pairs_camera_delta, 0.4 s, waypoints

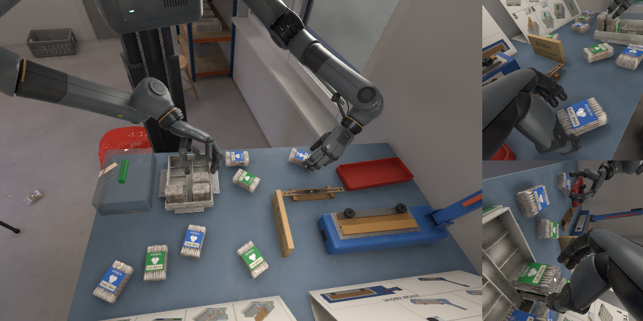R -111 22 639, 5 98 17, 99 -7 15, 52, tips 16 12 124, 27 81 125, 6 81 125, -13 40 66. L 231 -15 772, -45 41 79, 40 -70 59, 60, tips 17 -9 124, 27 -85 125, 6 -85 125, -13 -40 66. Camera 617, 8 -62 -78

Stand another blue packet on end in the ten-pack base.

R: position x=+2 y=-18 z=-16 rotation rx=+0.0 ry=+0.0 rz=+0.1 grip=+1 thumb thumb_x=+0 thumb_y=+0 thumb_z=+0 index index_x=+0 index_y=+0 index_z=+0 middle middle_x=+0 middle_y=+0 middle_z=+0 ring ring_x=+0 ring_y=+0 ring_z=+0 | L: position x=-4 y=+9 z=+14 rotation rx=-0.1 ry=+0.1 rz=-0.1 grip=-1 thumb thumb_x=+0 thumb_y=+0 thumb_z=+0 index index_x=+0 index_y=+0 index_z=+0 ring ring_x=+0 ring_y=+0 ring_z=+0
